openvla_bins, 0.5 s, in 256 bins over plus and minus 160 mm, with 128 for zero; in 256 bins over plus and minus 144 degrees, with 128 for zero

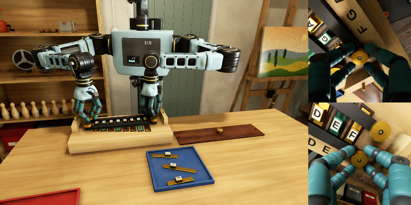R -265 55 764, -1 92 40, -72 27 -64, 13, tips 19 -15 131, 19 15 131, -19 15 131, -19 -15 131. L -13 39 810, -1 92 40, 46 -35 81, 13, tips 19 15 131, 19 -15 131, -19 -15 131, -19 15 131. Base. Camera 442, 1 -92 -40

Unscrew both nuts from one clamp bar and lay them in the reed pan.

128 129 129 128 148 137 29 128 128 128 128 128 128 128 128 128 128 128 128 129 129 129 128 139 133 30 128 128 128 128 128 128 128 128 128 128 128 128 128 128 128
